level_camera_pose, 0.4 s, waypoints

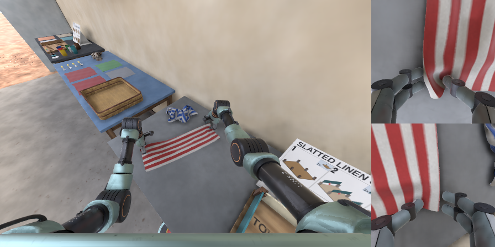R 167 665 588, -13 95 28, -41 -31 86, 30, tips 0 -25 145, 12 23 146, -12 22 146. L -255 668 393, -2 100 5, 43 5 -90, 30, tips 0 24 145, 12 -23 146, -12 -22 146. Base. Head 0 48. Camera 695, 0 74 67, 100 0 0
R542666397487595528459469586030t500500500i500500500m500500500 L436667348498600505543505410030t500500500i500500500m500500500 B500500500 E500500

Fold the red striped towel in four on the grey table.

R537662406477584549464446576047t500492500i500509500m500510500 L431665358495600509543510410047t500508500i500491500m500490500
